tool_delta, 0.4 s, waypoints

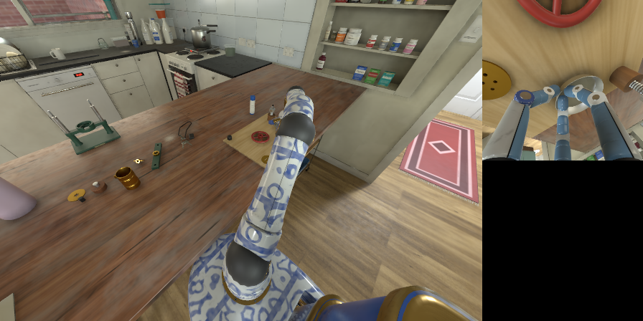R 233 525 751, 5 92 38, 15 -38 91, 8, tips 0 -14 147, 9 6 147, -10 6 147. Base. Head -46 46. Camera 556, 0 72 70, 100 0 0

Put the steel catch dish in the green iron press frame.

R500500500500500500492t500512494i483489490m518489490 B500500500 E501500
